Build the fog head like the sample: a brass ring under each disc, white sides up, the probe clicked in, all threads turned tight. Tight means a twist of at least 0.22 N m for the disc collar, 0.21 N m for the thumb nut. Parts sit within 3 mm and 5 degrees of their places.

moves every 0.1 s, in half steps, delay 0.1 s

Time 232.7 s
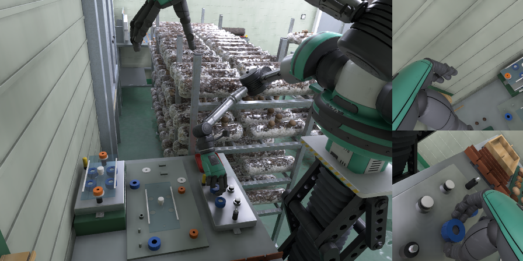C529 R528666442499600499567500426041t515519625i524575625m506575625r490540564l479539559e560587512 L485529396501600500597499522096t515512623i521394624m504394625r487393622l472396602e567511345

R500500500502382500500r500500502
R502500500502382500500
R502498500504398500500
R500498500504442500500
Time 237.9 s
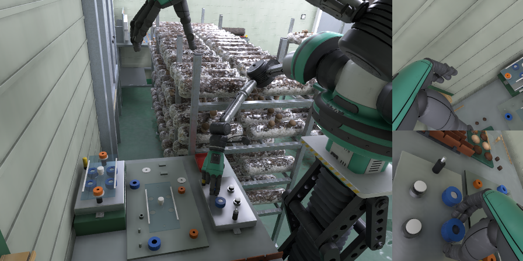C529 R528666443499600501497501400042t516518625i524575626m506575626r490542559l479539553e571580524 L485529396501600500597499522096t515512623i521394624m504394625r487393622l472396602e567511345

R502498498498386500500r499500504l500500502
R502498496500382500500r500500502l501500502
R502498496500382500500r500500502
R502500498502382500500e437516424
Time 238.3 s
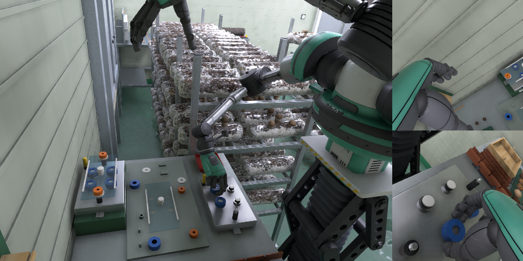C529 R528666442499600499569500428041t516519625i524575626m506575626r490541564l479539557e560588511 L485529396501600500597499522096t515512623i521394624m504394625r487393622l472396602e567511345

R500500500502382500500r500499501l500500502
R500498502504382500500r500499501
R500498502504404500500
R500500500504448500500
